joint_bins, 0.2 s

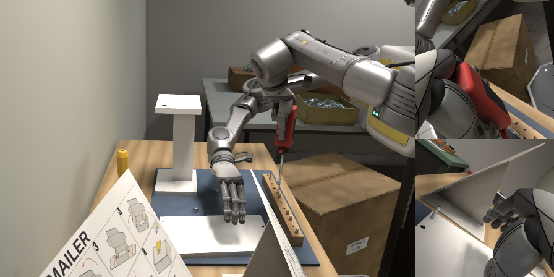R joints 69 22 -88 67 -20 26 87, 612 192 66, 1 47 -88, -1 88 47, 99, tips 9 -7 132, 25 109 135, 7 108 136, -11 109 131. L joints 82 61 -61 118 130 -73 -46, 473 99 260, -9 3 -100, 50 87 -1, 35, tips 14 -24 133, 27 -76 135, 8 -76 135, -11 -47 60. Torso joints 679. Base. Camera 805 1023 590, -13 -93 -35, -99 12 6

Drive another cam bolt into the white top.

129 129 128 129 128 128 129 255 128 128 128 128 128 128 128 128 128 128 128 128 122 129 127 112 126 119 109 51 129 128 128 128 128 128 128 128 128 128 128 128 126 128 128 128
